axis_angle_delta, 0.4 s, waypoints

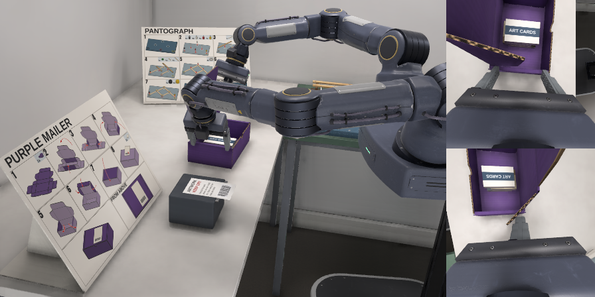R 582 -308 119, 29 39 -87, 95 -20 22, 0. L 595 -55 75, -11 -50 -86, -98 21 0, 92. Base. Camera 495 1274 677, 4 -91 -42, -100 -7 4

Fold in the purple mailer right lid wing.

right position: -0.7 3.2 -0.5; rotation: -0.16 -0.99 0.01 12.9; gripper: 0.0
left position: -0.1 -0.1 -1.2; rotation: 0.90 -0.40 0.18 1.0; gripper: 9.1
base: 0.0 0.0 0.0
